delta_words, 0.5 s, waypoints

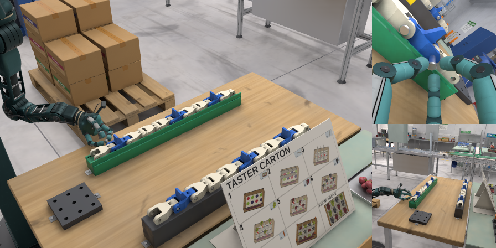R -332 858 1092, 60 0 -80, -76 -34 -56, 19, tips 0 -17 152, 15 9 152, -15 9 152. Base. Camera 921, -2 59 81, 100 4 0

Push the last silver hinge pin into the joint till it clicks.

R left 4 up 2 away 5 tipnear 6 ccw 1 tipleft 8 close 15t500508501i493496500m508495500 B500500500
